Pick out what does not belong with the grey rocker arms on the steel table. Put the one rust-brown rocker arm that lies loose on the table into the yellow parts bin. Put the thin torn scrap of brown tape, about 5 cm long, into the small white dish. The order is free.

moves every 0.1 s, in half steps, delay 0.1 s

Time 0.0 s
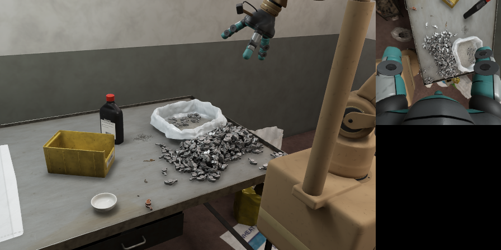C526 R545556504457590505508498600133t500420620i570540620m430540620e655509435

hold
R493510496500494500500t500504500i497498500m503498500
R482526490500482500500t500507500i494496500m506496500
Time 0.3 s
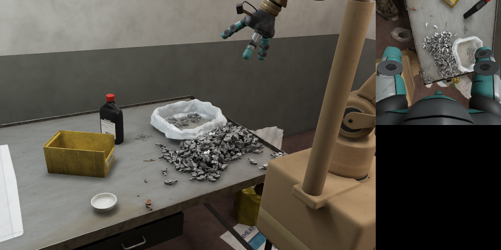C526 R545556504457590505507498600133t500420620i569540620m431540620e655509435

R467546483497470500500t500510500i491495500m509495500
R456562478496460499500t500511499i491495499m509495499
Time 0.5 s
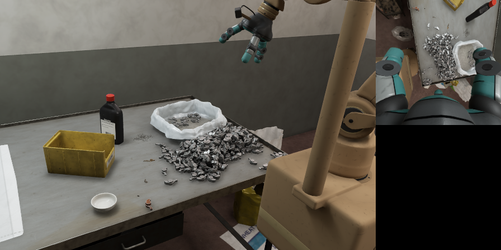C526 R543560503457590502499498600130t500425620i565538620m435538620e654508436

R447574473494454500500t500511499i491495499m509495499
R442580472496450502500t500511499i491495499m509495499
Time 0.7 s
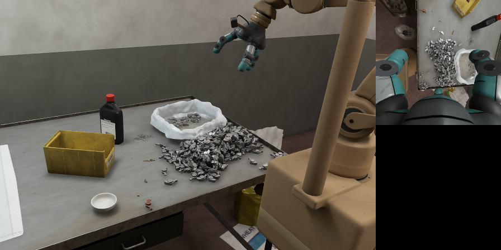C526 R538567500457590494484499599117t500431620i559534620m441534620e650506440

R444580471495448503500t500511500i491495500m509495500
R444580471495448503500t500511500i490494500m510494500
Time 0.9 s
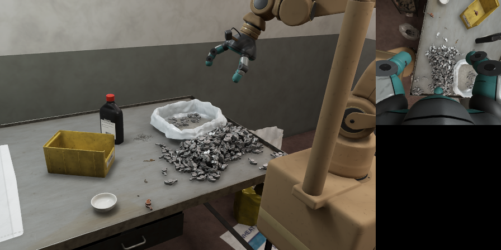C526 R532576497458590484466500594105t500438619i555532619m445532619e644503446

R441582471493448505500t500512500i489494500m511494500
R441582471495448506500t500512500i490494500m510494500
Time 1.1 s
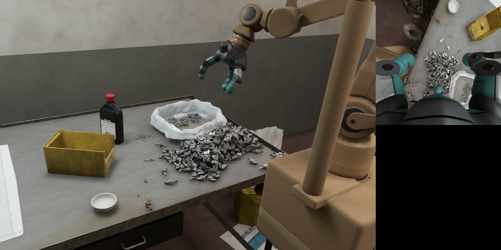C526 R526585494461589475448502586093t500444619i549529620m451529620e634500452

R442582472494448508500t500512500i490494500m510494500
R444580471492448509500t500512500i490494500m510494500
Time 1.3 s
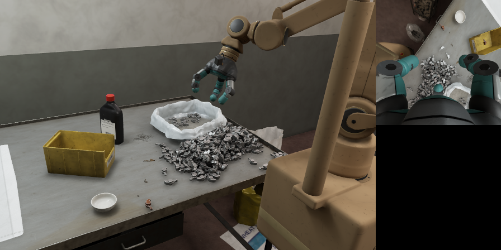C526 R519594491464587466433501574079t500451619i544525620m456525620e623499460

R442580470491450511500t500512500i490494500m510494500
R441580471491450514500t500503500i494496500m506496500
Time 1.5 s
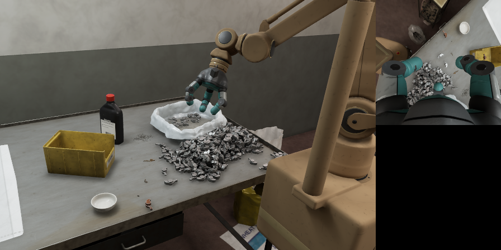C526 R513602487468585457420501560067t500458619i539522620m461522620e610500467

R442582472490450515500t500505499i492496498m508496498
R442582472490452515500t500501500i499499500m501499500
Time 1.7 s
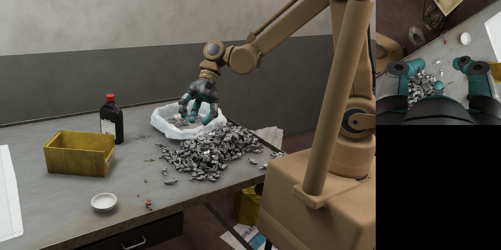C526 R507611484473581449410498544058t500461619i535520620m465520620e597503473

R442580470489454517500t500504500i497498500m503498500
R442580470487454518500t500504499i495497498m505497498
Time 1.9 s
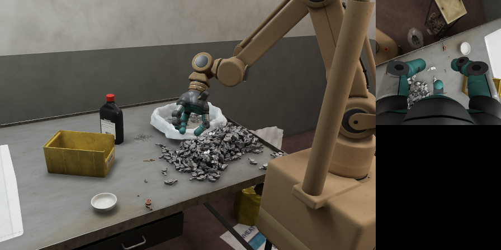C526 R501620481478578442404494528054t500463619i532519619m468519619e585509479

R442580472488454521500t500511495i485491493m515491493
R442582472486456522500t500501500i499499500m501499500
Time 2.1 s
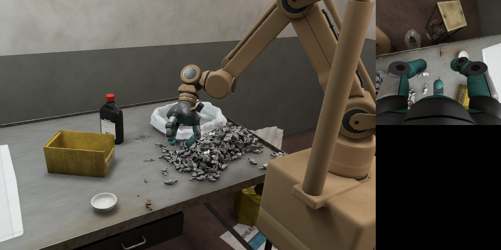C526 R495629478483574434401488512049t500465619i530517619m470517619e573517483

R442582470484456523500t500503499i496498499m504498499
R442580470484456523500t500495503i506503504m494503504
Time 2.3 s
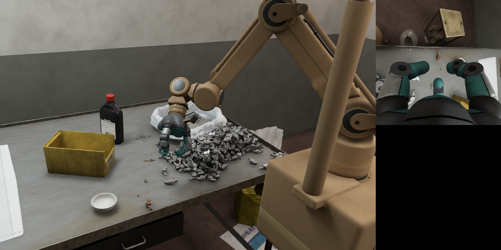C526 R488638475488569428402479497039t500469617i525515617m475515617e562527486

R447574473485460521500
R456564478487466518500
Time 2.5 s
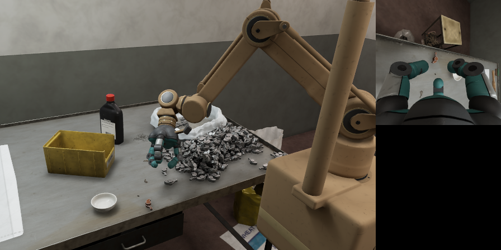C526 R482646471495563423406471483042t500468618i527516618m473516618e552538488

R466550482490474515500
R473536485493482512500
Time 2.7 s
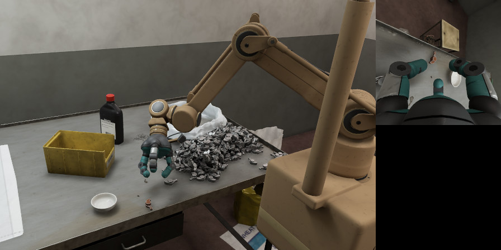C526 R478653469500559420411464473047t500465619i529517620m471517620e546548488

R484522491496488507500
hold
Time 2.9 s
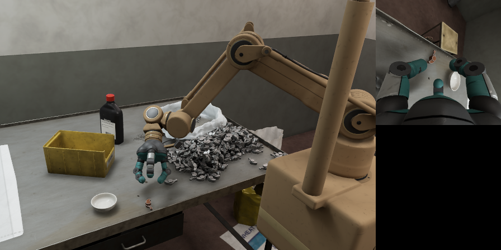C526 R475656468503557418414460469048t500465620i530517620m470517620e543555488

hold
hold
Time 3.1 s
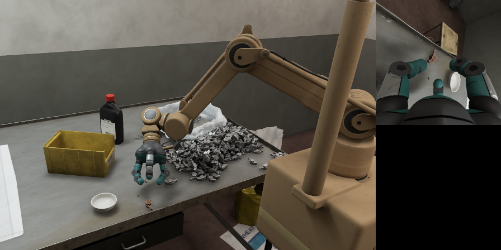C526 R475657468503557418415459468048t500465620i530517620m470517620e542557488

hold
R500506487
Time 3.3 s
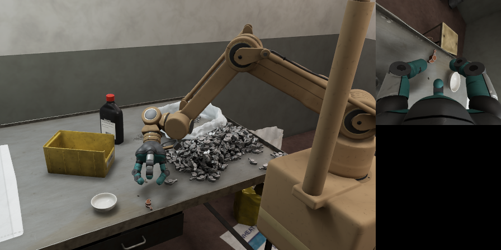C526 R475657468503558418415459468048t500465620i530517620m470517620e542557488

R502514473
R501522462
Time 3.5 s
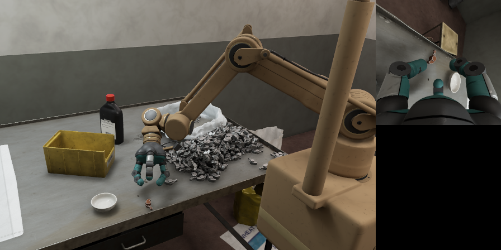C526 R475658466503558418414459468048t500465620i530517620m470517620e542557488

R502526457
R502526460
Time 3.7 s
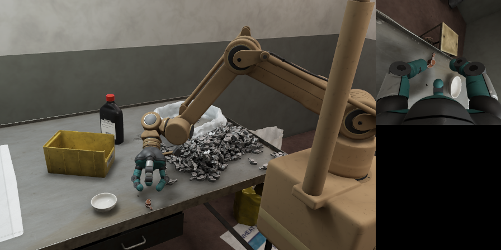C526 R475660462503558418414459468048t500465620i530517620m470517620e541558486

R502526463
R502524473
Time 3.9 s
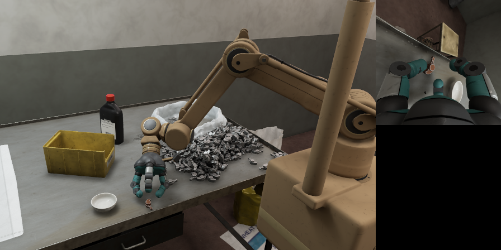C526 R475663458503558418414459468048t500465620i530517620m470517620e540560484

R502520478
R502514486
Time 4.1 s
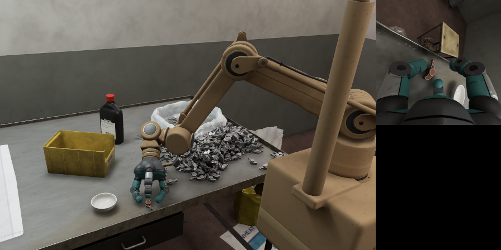C526 R475666455503558418414459468048t500465620i530517620m470517620e538561482

R499510492
R500504497
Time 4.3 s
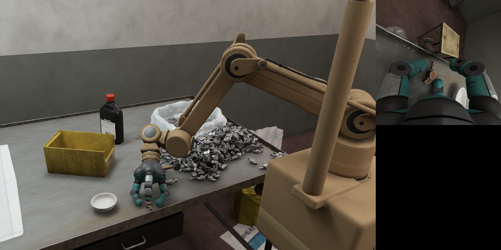C526 R475667453503558418414459468048t500465620i530517620m470517620e538562482

hold
hold
R500504500t500503501i496498500m504498500
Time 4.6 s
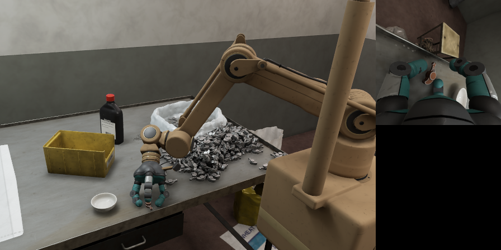C526 R475667453503558418414459468048t500466619i530517620m470517620e538563481

R500506500t500506501i493496500m507496500
R500508500t500509500i490494499m509495499
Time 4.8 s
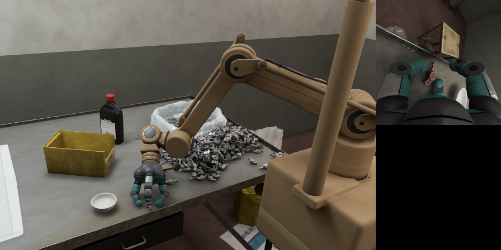C526 R475668453503558418414459468045t500467620i529517620m471516620e538563481

Rt500510500i489494501m511494501
R500506500t500511500i488493502m512493502
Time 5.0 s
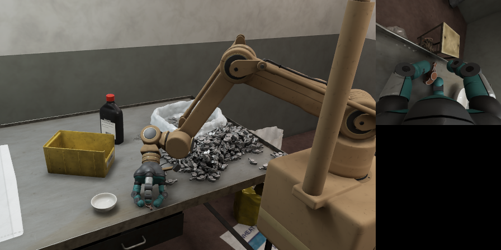C526 R475668453503558418414459468033t500473620i524514620m477514620e538563481

Rt500507500
R501502498t500506497i491495493m507496494
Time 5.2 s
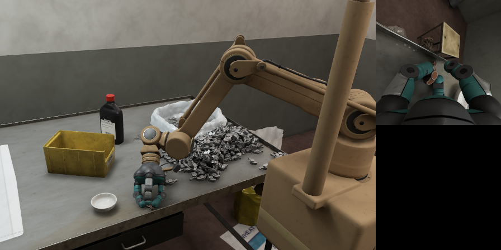C526 R475669453503558418415459468021t500479620i519511623m483510622e537564481

Rt500509493i487492486m510494488
Rt500512491i487493484m512493485
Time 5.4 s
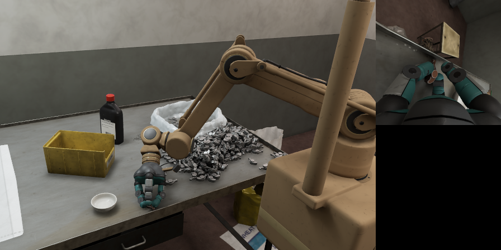C526 R475669453503558418415459468015t500479620i513507620m485509622e537564482

R500500500t500509494i495497493m510494489
Rt500504498i504502502m506497495
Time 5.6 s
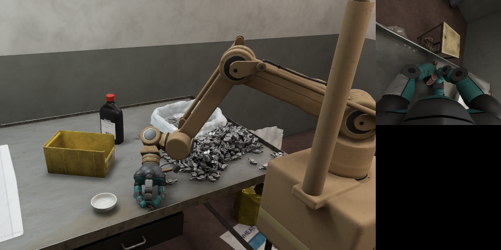C526 R475669453503558418414459468008t500481618i505503611m484509619e537564481

Rt500503499i507504506m504497497
hold
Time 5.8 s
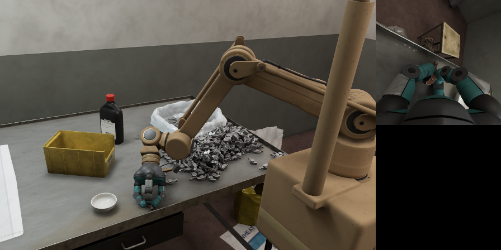C526 R475669453503558418414459468010t500481618i506504612m483510619e537564481

hold
R500484500
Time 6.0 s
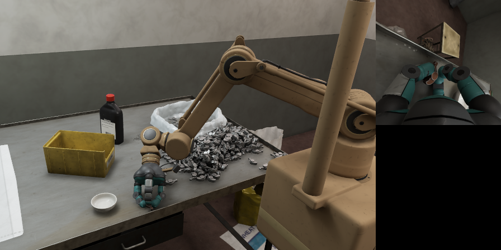C526 R475669453503558418414459468013t500480619i510506615m483510619e537564481

R499470502500502500500
R489454509503508497500
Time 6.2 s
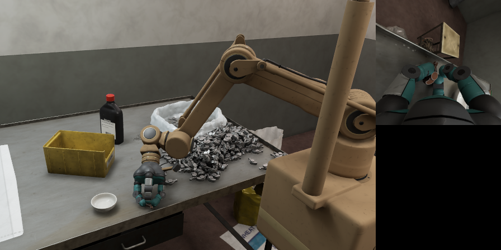C526 R475667453503558418414459468014t500480619i511506616m483510619e538563481

R476446522507518495500
R458446538512530492500t500505497i499499499m506496496
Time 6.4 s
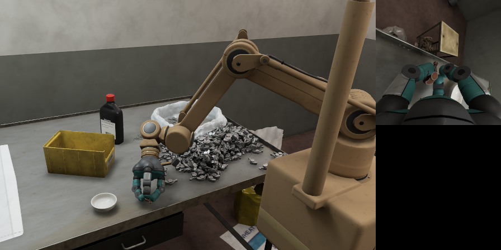C526 R473662455501559419413461471014t500480619i511507616m483510619e539559481

R442450550516540487500t500506496i497498498m508496495
R435452555517544486500t500508495i496498496m509495493
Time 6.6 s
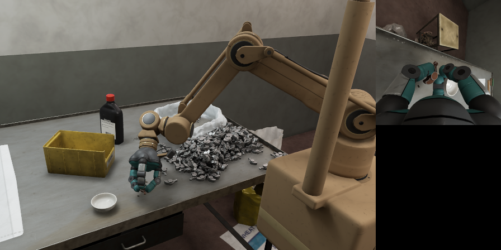C526 R468656459493563423408465480014t500480619i511506615m483510619e541554482

R434450557518546484500t500508495i495497496m510494492
R434450557520546485500t500509495i495497496m512493491
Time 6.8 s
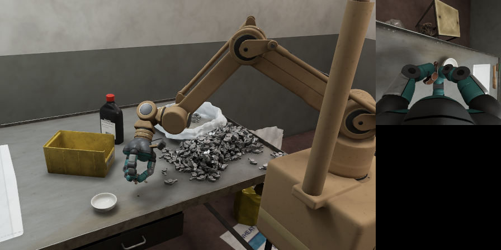C526 R461652465485568428404472493012t500481618i509505613m483510619e543550482

R434452557519548487500t500509494m512493491
R434454557519548487500
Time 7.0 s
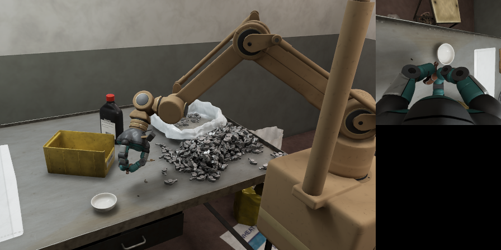C526 R454646471478574437403477507009t500481618i506504611m483510619e545546482

R434454557519548487500i499500499
R431458557519548487500
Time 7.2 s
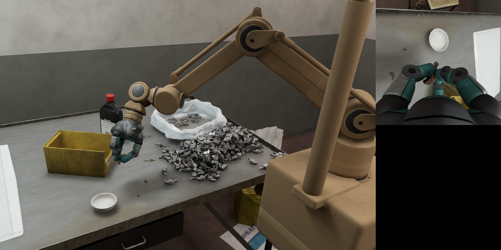C526 R447642477472579446404482522008t500482618i505503611m483510619e547544482

R431464557517548489500
R431470557516548490500
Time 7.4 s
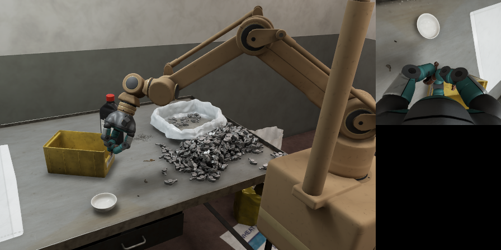C526 R440637483468584456408484537008t500482618i505503610m483510619e547543482

R431476557516548493500
R431484557515548494500
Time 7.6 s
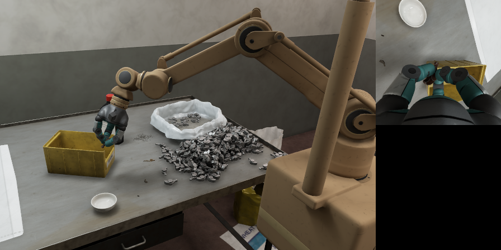C526 R433634490465588467415485551008t500482618i505503610m483510619e546544481

R432494556514548496500
R440502549511544499500
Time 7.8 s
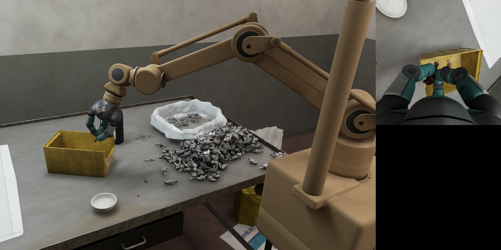C526 R426633496462590478425484564008t500482618i505503610m483510619e544547481

R451508540510536501500
R464508530509526502500
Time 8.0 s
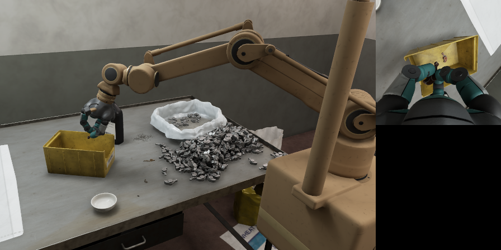C526 R420634501460591487435482574008t500482618i505503610m483510619e542553482

R475508521506518502500
R487506510503510503500
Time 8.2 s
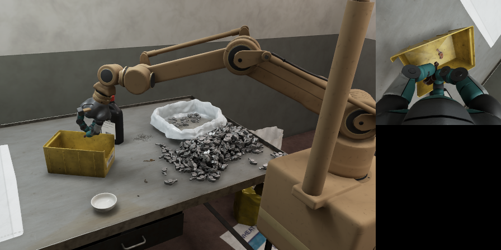C526 R416635504459591493442480579008t500482618i505503610m483510619e540557482

hold
Rm512494491
